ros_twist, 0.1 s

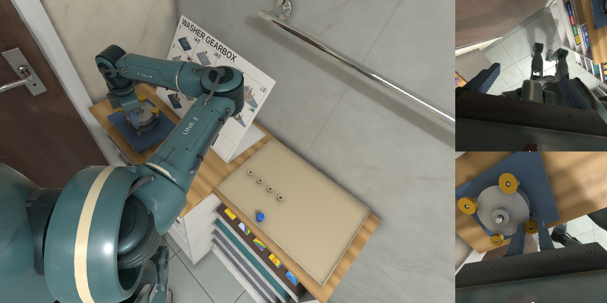R 466 -105 89, 0 0 -100, -85 -52 0, 23. L 241 243 453, 0 0 -100, 0 -100 0, 110. Base. Camera -56 -344 679, 57 -7 -82, -2 -100 8

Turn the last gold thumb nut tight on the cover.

right_twist: {linear: {x: 0.000, y: 0.000, z: 0.000}, angular: {x: 0.03, y: 0.01, z: -2.17}}
right_gripper: {position: 0.013}
left_twist: {linear: {x: 0.000, y: 0.000, z: 0.000}, angular: {x: 0.00, y: 0.00, z: 0.00}}
left_gripper: {position: 0.110}
cmd_vel: {linear: {x: 0.000, y: 0.000}, angular: {z: 0.00}}
